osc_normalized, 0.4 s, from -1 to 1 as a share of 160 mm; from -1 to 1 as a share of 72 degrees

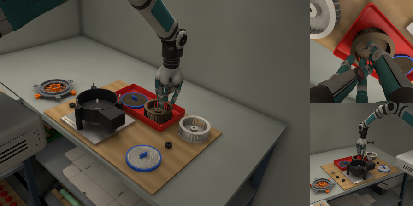R 723 -38 99, 0 0 -100, 34 94 0, 35, tips 0 26 130, 25 -4 155, 14 21 155, -13 22 155, -26 -1 155. Base. Camera -59 -485 652, 71 46 -53, 58 -81 7

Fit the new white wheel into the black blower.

[-0.003, -0.126, -0.008, 0.000, 0.002, -0.028, 0.56, 0.000, 0.000, 0.000, 0.000, 0.000, 0.000, 0.000, 0.000, 0.000, 0.000, 0.000, 0.000, 0.000, 0.000, 0.000, 0.000, 0.000, 0.000]
